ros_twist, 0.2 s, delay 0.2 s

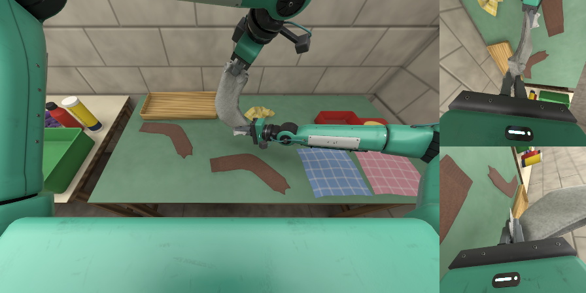R 575 -84 161, 41 84 -36, 20 30 93, 4. L 553 -53 451, 46 24 -85, -82 49 -30, 8. Base. Head 0 54. Camera 128 -2 661, 58 0 -81, 0 -100 0

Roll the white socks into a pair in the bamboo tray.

right_twist: {linear: {x: 0.000, y: -0.004, z: -0.002}, angular: {x: 0.44, y: 0.87, z: -0.36}}
right_gripper: {position: 0.000}
left_twist: {linear: {x: -0.012, y: -0.005, z: -0.015}, angular: {x: 0.00, y: 0.00, z: 0.00}}
left_gripper: {position: 0.005}
cmd_vel: {linear: {x: 0.000, y: 0.000}, angular: {z: 0.00}}
head: {pan: 0.00, tilt: 0.00}
